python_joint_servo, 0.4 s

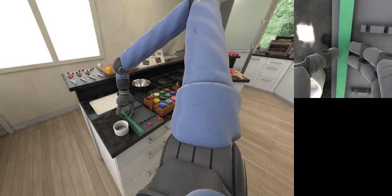R joints -17 129 -3 126 -49 17 -114, 541 -536 23, 1 1 -100, -32 -95 -1, 16, tips 0 -19 175, 15 20 177, -15 20 177. Torso joints 625. Base. Head -59 31. Camera 100 -85 543, 44 -73 -52, -86 -52 0
arm.servo_j([-0.299, 2.249, -0.054, 2.195, -0.849, 0.290, -1.987])
arm.gripper.move(0.016)
arm.move_thumb(0.000, -0.019, 0.175)
arm.move_index(0.015, 0.020, 0.177)
arm.move_middle(-0.015, 0.020, 0.177)
torso.move(0.625)
base.move(0.000, 0.000, 0.000)
head.move(-1.027, 0.544)

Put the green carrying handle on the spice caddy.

arm.servo_j([-0.229, 2.275, -0.059, 2.192, -0.881, 0.358, -1.990])
arm.gripper.move(0.001)
arm.move_thumb(0.000, 0.004, 0.164)
arm.move_index(0.015, 0.001, 0.170)
arm.move_middle(-0.015, 0.001, 0.170)
